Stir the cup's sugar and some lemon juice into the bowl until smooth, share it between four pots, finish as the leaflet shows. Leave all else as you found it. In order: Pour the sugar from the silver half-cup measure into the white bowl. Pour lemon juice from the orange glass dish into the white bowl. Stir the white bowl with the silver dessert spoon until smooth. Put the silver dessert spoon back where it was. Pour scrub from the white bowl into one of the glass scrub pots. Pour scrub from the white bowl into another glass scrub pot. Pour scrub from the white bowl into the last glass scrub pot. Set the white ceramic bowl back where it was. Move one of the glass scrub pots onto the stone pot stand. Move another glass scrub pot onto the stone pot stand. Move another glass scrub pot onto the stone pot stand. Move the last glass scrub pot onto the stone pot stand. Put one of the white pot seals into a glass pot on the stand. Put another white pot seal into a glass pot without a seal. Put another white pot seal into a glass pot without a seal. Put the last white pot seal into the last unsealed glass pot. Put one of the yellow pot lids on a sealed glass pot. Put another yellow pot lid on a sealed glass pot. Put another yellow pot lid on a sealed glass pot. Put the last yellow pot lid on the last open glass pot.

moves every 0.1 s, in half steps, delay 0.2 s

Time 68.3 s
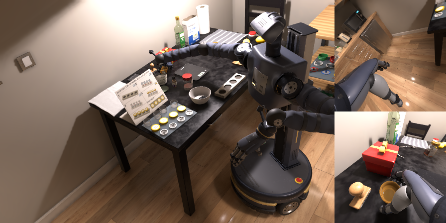C539 R452779727464588530565500576081t515499624i522594625m504594625r488595621l473594607e532729689 L554738452500600500599500516096t515512623i521394624m504394625r487393622l472396602e656705447

R500468500
R500454500
R502446499
R500452500
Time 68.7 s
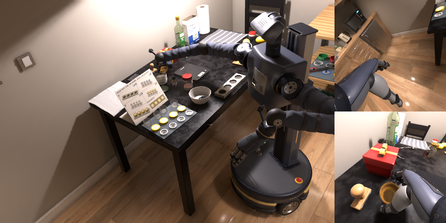C539 R452776727464588530565500576080t515499624i522594625m504594625r488595621l473594607e532728690 L554738452500600500599500516096t515512623i521394624m504394625r487393622l472396602e656705447

R501466502
R500482500
hold
hold
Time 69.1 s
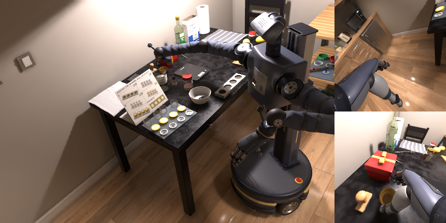C539 R452766727465589530565500576080t515499624i522594625m504594625r488595621l473594607e533725690 L554738452500600500599500516096t515512623i521394624m504394625r487393622l472396602e656705447

hold
hold
hold
R498500501
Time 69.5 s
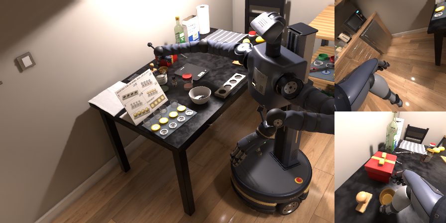C539 R452765727465588530565500576080t515499624i522594625m504594625r488595621l473594607e533725690 L554738452500600500599500516096t515512623i521394624m504394625r487393622l472396602e656705447

hold
hold
hold
R500482500t500509500i499492500m500492500r500491500l499489502
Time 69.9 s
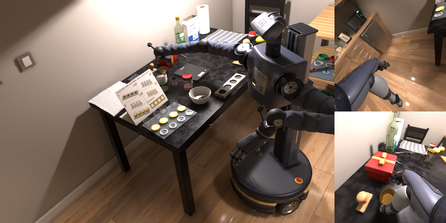C539 R452765727465589530565500576080t515499624i522594625m504594625r488595621l473594607e532725690 L554738452500600500599500516096t515512623i521394624m504394625r487393622l472396602e656705447

R501462498502498499500t500513500i499488500m500488500r500487500
R506446484503486497500t500512500i500488500m500488500r500488500
R511438470505472495500t500502500i500499500m500499500r500495500l500499500
R514446459507460494500t500508500i500497500m500498500r500497500l500499500
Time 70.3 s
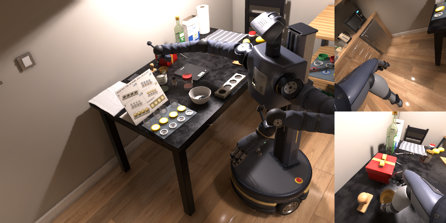C539 R452761727464588530564500576066t515506624i521587625m504588625r488587621l472585609e532724690 L554738452500600500599500516096t515512623i521394624m504394625r487393622l472396602e656705447

R516464452508452492500t500499500i500499500
R517476448510450491500t500506500i500494500m500496500
R517480448508450492500t500501500i500498500m500497500
R517484448508450490500t500506500i500498500m500499500
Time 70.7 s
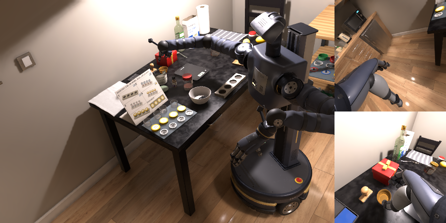C539 R455750717461589523536492593053t515513624i521581625m504582626r488581621l472582609e544719699 L554738452500600500599500516096t515512623i521394624m504394625r487393622l472396602e656705447

R517486448508448490500t500499500m500499500
R517490448508448492500
R515492448508450492500
R515492448508450492500
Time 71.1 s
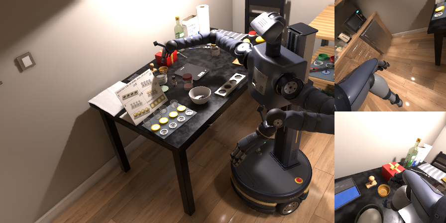C539 R458746705460590514498484599048t515516624i521579626m504580626r488580621l472582609e554715705 L554738452500600500599500516096t515512623i521394624m504394625r487393622l472396602e656705447

R515492448508450492500
R515492448508450490500e535490514
R515492446508448490500e532492510
R515492446508448492500e529494509
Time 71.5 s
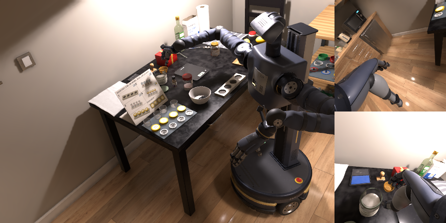C539 R461745695462592507465479591050t515514624i521579626m504580626r488580621l472582609e560712707 L554738452500600500599500516096t515512623i521394624m504394625r487393622l472396602e656705447

R515492448508450492500
R515492448508450492500
R515492448508450492500
R515492446508450492500
